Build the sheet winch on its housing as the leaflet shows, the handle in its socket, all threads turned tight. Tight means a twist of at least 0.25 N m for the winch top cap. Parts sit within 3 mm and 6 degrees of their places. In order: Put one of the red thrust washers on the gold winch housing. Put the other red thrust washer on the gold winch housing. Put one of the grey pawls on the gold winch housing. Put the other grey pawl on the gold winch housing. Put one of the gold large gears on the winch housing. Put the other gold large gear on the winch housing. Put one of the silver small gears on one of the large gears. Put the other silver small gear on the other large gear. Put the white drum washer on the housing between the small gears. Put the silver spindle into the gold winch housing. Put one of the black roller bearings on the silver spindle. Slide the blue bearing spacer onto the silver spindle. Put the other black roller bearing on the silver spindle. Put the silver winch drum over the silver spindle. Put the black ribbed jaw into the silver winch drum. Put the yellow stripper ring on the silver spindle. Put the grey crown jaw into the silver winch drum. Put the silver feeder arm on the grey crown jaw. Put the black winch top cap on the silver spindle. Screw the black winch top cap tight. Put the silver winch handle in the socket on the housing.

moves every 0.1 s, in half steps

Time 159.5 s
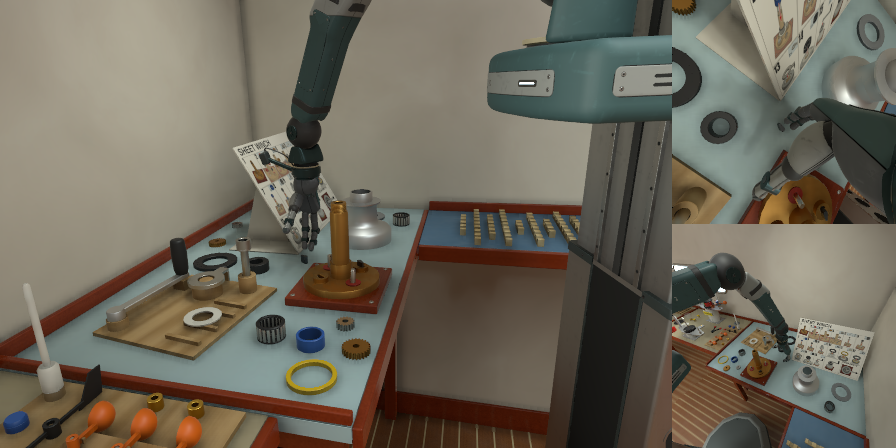C518 R480582493479580444528560575096t515488623i521606624m504606625e522447468

R504530500500484500500
R503532499500492500500
R501528498
R496516495
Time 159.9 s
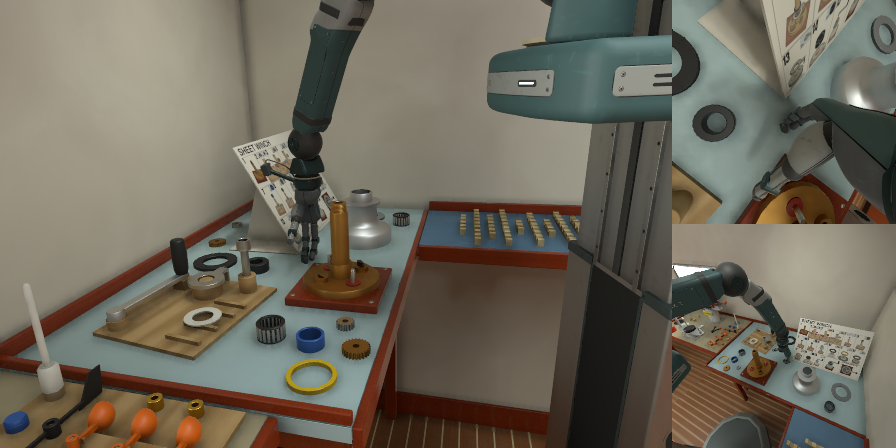C518 R481588493482580443524560576096t515488623i521606624m504605625e521453469

R492504490
R489500484
R485500479m500501501
R485502479500496500500m500502501
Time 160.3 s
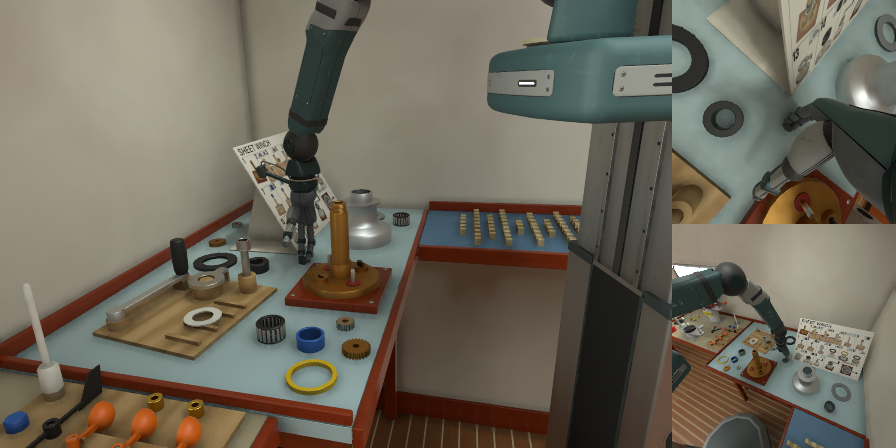C518 R478588490482580443523560576096t515488623i521606624m504605625e519453468

R487502480500492500500
R494502487500482500500
R501502491500472500500
R504502493500460500500
